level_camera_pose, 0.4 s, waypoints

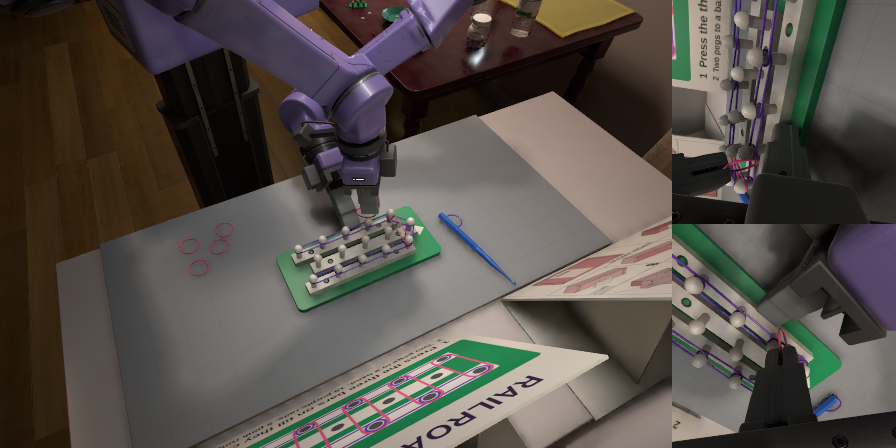R 48 526 446, 14 99 -2, 17 0 99, 2. L 17 580 451, 36 55 -75, -24 83 50, 0. Base. Camera 612, -1 79 61, 100 1 0
R512632362514599498517500599002 L504645363536555425476583550000 B500500500

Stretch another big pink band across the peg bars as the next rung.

R515634352514599498517500599003 L504647363535557426475582552000
